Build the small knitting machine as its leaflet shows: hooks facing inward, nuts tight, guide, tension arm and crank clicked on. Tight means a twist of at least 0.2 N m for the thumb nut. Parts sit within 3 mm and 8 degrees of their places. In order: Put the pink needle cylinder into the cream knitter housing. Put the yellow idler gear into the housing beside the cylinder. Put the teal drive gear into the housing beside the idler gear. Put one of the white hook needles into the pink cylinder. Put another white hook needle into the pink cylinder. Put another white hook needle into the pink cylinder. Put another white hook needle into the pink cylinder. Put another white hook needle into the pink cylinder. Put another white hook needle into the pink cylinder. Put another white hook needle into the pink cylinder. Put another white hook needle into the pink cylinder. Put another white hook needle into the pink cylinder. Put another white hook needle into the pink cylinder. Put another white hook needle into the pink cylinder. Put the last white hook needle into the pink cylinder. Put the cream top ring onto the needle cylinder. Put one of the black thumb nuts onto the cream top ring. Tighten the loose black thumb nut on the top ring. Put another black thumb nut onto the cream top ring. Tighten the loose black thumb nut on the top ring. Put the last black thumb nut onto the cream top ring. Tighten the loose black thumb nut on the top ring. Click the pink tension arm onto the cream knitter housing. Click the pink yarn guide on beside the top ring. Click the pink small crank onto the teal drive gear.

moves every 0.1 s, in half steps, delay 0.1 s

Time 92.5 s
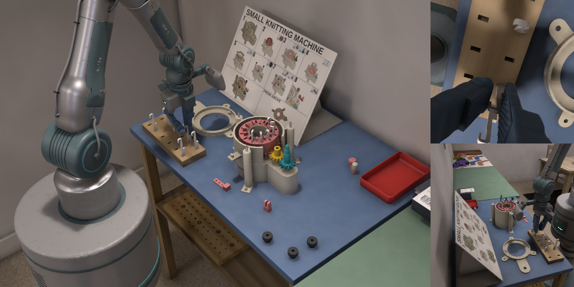C539 R459777601500600501581499559012e430632560

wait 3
R502498498
hold
hold
R500474498
R503448495500498498500
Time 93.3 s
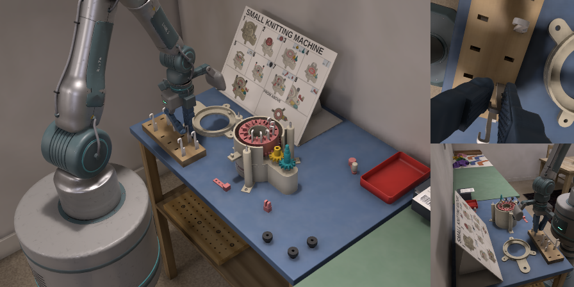C539 R460777601500600501581500559011e431632560

R521424491502494498500
R544416485500488500500
R568418482500484502500
R582424480500480500500
R586426477500478498500
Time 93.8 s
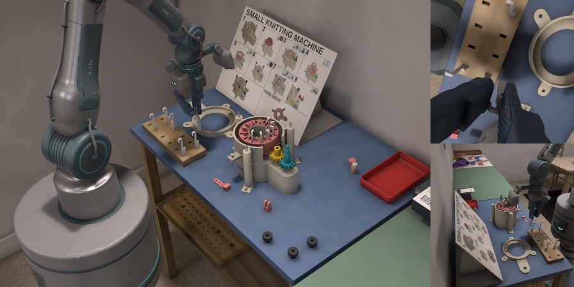C539 R470758599500600502574499567011e426626548

R585426475498476498500
R585426475500476500500
R588432477500478500500
R595452476500476498500
R601478473500474498500
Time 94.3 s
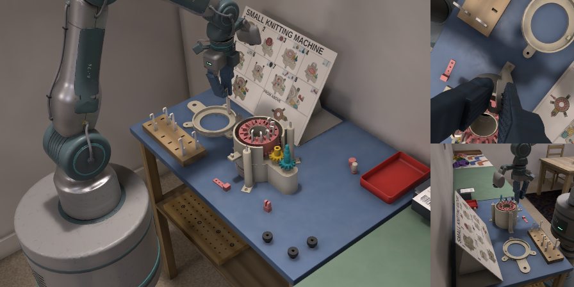C539 R494739592500600502558498581011e429625541

R603500472500472500500
R595514476500476498500
R562530483500484498500
R525540492
R504528497500498498500
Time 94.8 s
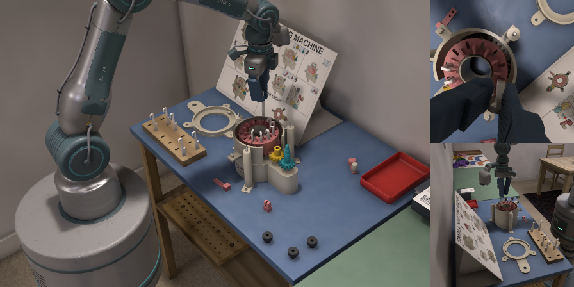C539 R516742586499600502541498591011e443631543

R498510500
hold
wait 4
R496498501
hold
hold
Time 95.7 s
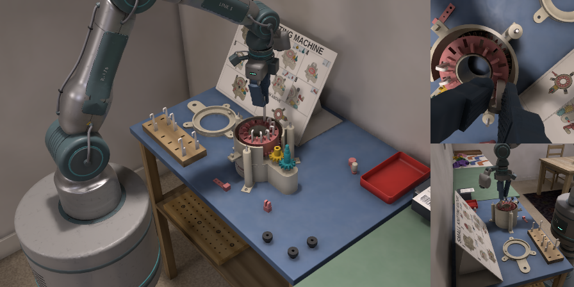C539 R516745586500600502541498591011e445632544

R498496500
hold
R498500500
R498506500498498498500
R498510500498496498500
R498512498
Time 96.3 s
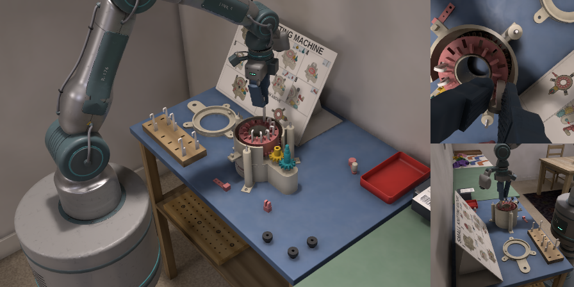C539 R516746587500600501540499592011e445632544

R498510498
R498504498
hold
hold
R498514498
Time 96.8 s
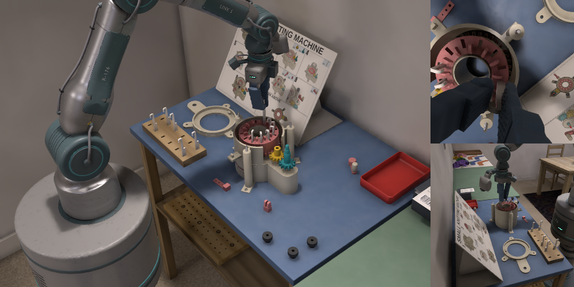C539 R516748586500600501539499592011e446632545

R498532498
R498544500
R498542500
R498538498
R498528498
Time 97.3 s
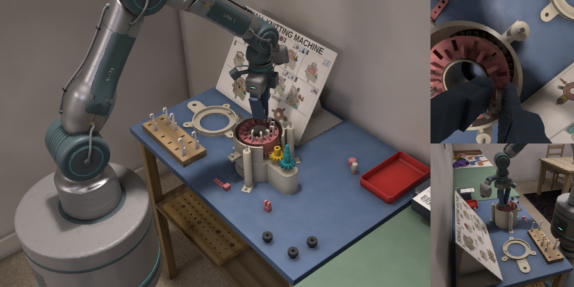C539 R516758587500600501539499592011e449635547

R498516498
R498506500500500498510
R498498500500500498508
R498496500
hold
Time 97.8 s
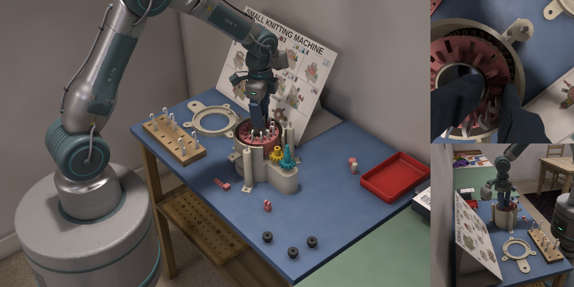C539 R516761587501600501539499592021e451636548

hold
R498498500
hold
hold
hold
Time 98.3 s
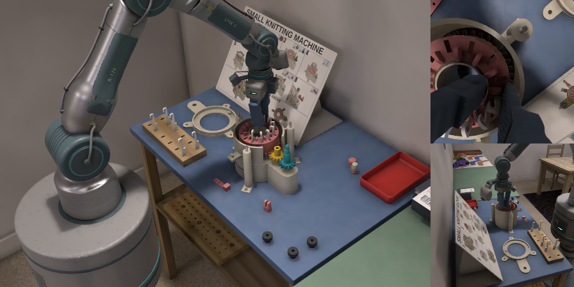C539 R516761587501600501539499592019e451636548

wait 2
R498470500
R496442503
R475432510500504500500
R446442520500510500503
R416474531500514500500
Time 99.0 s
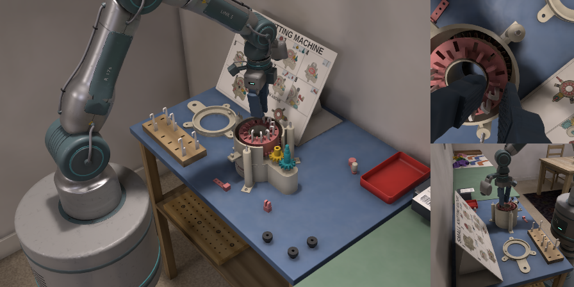C539 R514752588501600501540499592019e446633546

R393504538500518500500
R383520542500522502500
R383520544500522502500
R383520542500522502500
R381520542502522500500
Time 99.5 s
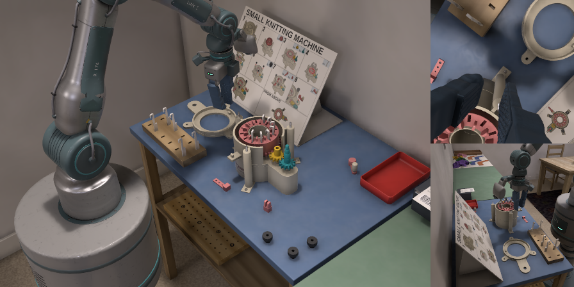C539 R488752598501600501555499583022e432628547

R383520542502522500500
R383522542500520502500
R383522542500520502500
R383522542502522502500
R383522540502522502500
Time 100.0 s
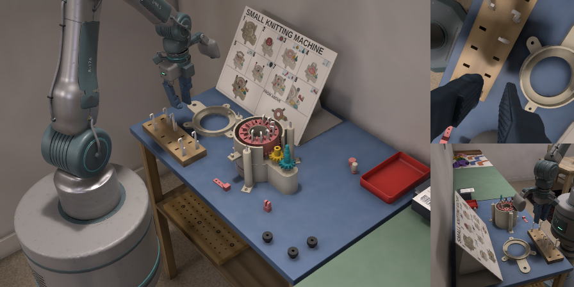C539 R460757609502600500569499572022e421626552

R391524539502520502500
R419534528502514502500
R450542516501510504500
R479530507
hold
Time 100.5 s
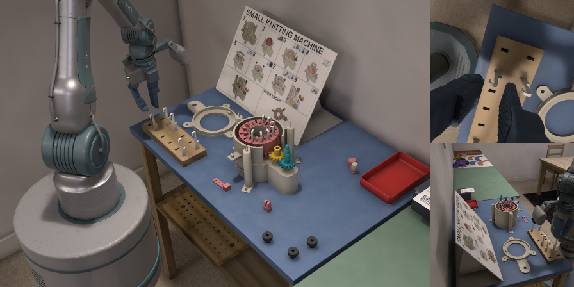C539 R433766619502600500581498559022e414628560

R500498498
hold
hold
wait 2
R501498496
hold
